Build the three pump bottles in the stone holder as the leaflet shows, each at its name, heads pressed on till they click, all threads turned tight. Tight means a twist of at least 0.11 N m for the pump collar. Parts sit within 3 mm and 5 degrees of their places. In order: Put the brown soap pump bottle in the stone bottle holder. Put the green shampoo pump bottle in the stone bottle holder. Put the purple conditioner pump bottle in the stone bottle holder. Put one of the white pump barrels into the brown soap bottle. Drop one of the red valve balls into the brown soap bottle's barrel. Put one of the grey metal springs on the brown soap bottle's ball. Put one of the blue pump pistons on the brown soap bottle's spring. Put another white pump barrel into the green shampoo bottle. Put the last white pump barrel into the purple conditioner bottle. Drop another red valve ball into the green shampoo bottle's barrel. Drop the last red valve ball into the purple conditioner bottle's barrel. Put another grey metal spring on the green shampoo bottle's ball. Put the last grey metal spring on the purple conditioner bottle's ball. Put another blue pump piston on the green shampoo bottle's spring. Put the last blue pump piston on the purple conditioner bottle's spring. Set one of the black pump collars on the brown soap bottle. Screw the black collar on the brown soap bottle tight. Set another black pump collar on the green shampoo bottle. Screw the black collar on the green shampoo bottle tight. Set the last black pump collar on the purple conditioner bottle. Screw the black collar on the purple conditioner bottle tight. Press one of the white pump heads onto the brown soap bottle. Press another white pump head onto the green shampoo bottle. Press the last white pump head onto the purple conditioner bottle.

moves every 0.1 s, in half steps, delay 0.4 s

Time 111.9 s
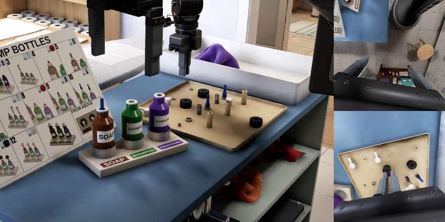C524 R515638626499600501556500583009e569541639 L485566436500600500571500429110e507488379

R467464368e422462433
R467468373e425472427
R468474371e428480422
R469482381e431476415
R474492397e442480421
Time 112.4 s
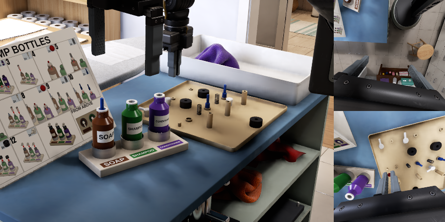C524 R506627591500600501556500583009e549532625 L485566436500600500571500429110e507488379

R481504423e459496440
R490522454
R494526481
R498522495
hold
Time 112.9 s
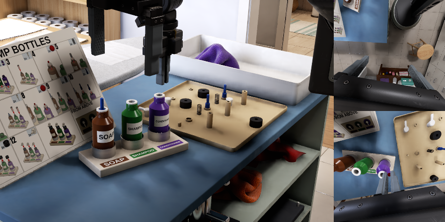C524 R499623565500600500556500583009e535528608 L485566436500600500571500429110e507488379

R501504503
hold
R500500500
hold
R500500500500500500521
